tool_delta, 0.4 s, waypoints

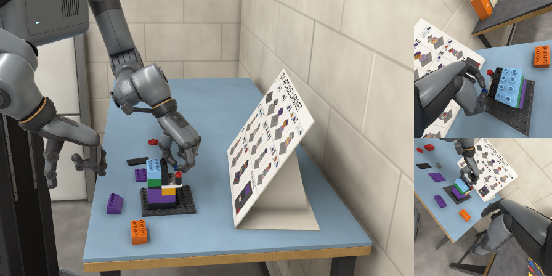R -230 424 810, 0 100 0, 90 0 44, 52, tips 17 0 124, 28 93 125, 6 44 75, -13 40 67. L -56 531 1063, -3 100 5, -83 -6 55, 3, tips 17 -30 108, 25 -56 109, 6 -45 64, -13 -42 57. Base. Camera 617, 1 39 92, 100 -2 0

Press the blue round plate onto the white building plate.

R500500500500500500501t500499500i500500500m500500500r500500500 L500500512500500500497t501495498i500504498m500500500r500501501 B500500500
